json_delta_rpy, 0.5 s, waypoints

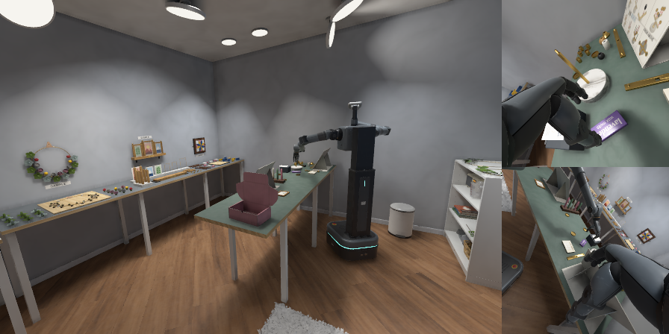R 480 -172 388, 3 1 -100, 8 100 1, 96, tips 16 -13 122, 29 106 123, 6 107 124, -18 107 121. L 557 425 146, 1 0 -100, -97 22 -1, 76, tips 17 0 124, 28 -93 125, 6 -93 124, -17 -93 121. Base. Camera -1975 1324 649, 97 -12 -20, -13 -99 -4

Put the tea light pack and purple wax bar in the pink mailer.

{"right": {"position": {"x": 0.1, "y": -0.3, "z": -0.2}, "rotation": {"roll": 0.0, "pitch": -0.1, "yaw": 0.0}, "thumb": {"thumb_x": 0.0, "thumb_y": -0.2, "thumb_z": -0.1}, "index": {"index_x": 0.5, "index_y": 0.0, "index_z": 0.2}, "middle": {"middle_x": 0.0, "middle_y": -0.6, "middle_z": -0.2}, "ring": {"ring_x": -0.4, "ring_y": -0.2, "ring_z": -0.2}}, "left": {"position": {"x": 2.4, "y": 0.0, "z": -96.9}, "rotation": {"roll": 0.2, "pitch": -0.2, "yaw": 1.7}, "grip": 0.80, "thumb": {"thumb_x": 0.1, "thumb_y": 0.0, "thumb_z": 0.0}, "index": {"index_x": -0.2, "index_y": 0.2, "index_z": 0.0}, "middle": {"middle_x": 0.0, "middle_y": -0.1, "middle_z": 0.0}, "ring": {"ring_x": 0.4, "ring_y": -0.2, "ring_z": 0.0}}}
